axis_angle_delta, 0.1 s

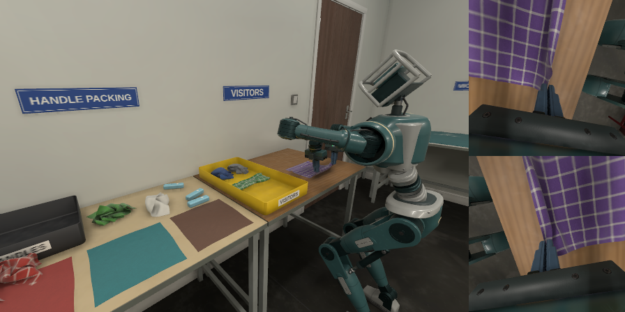R 330 -101 835, -8 12 -99, 100 1 -8, 2. L 324 101 837, -8 -12 -99, -100 2 8, 2. Base. Camera -278 1157 1287, 75 -58 -30, -62 -79 -2

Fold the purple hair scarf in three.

right position: 1.6 0.0 0.9; rotation: 0.01 0.99 0.15 6.7; gripper: 0.6
left position: 1.5 0.0 0.8; rotation: -0.01 0.99 -0.15 6.7; gripper: 0.5
